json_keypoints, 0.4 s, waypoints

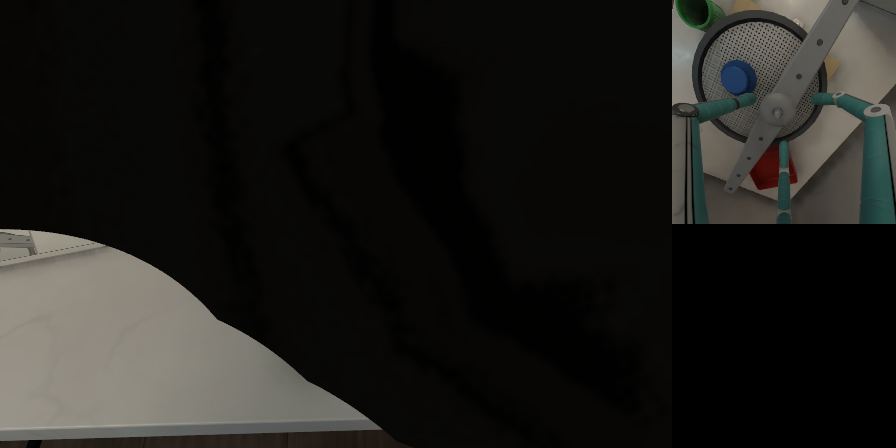R 547 -296 153, 0 0 -100, 100 2 0, 83, tips 0 -48 199, 42 24 199, -41 24 199. Base. Camera 65 -258 560, 66 -3 -75, -2 -100 1
{"arm": {"points": [547.4, -296.2, 272.9, 495.1, -296.8, 153.2, 598.6, -294.9, 152.7], "thumb": [0.0, -48.3, 199.3], "index": [41.6, 24.2, 199.2], "middle": [-41.3, 24.2, 199.2]}, "base": [0.0, 0.0, 0.000]}

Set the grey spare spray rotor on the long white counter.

{"arm": {"points": [546.9, -296.6, 261.5, 494.8, -297.4, 141.5, 598.7, -295.3, 141.4], "thumb": [0.0, -48.4, 199.1], "index": [41.9, 24.3, 199.2], "middle": [-41.6, 24.3, 199.2]}, "base": [-0.1, -0.1, 0.000]}
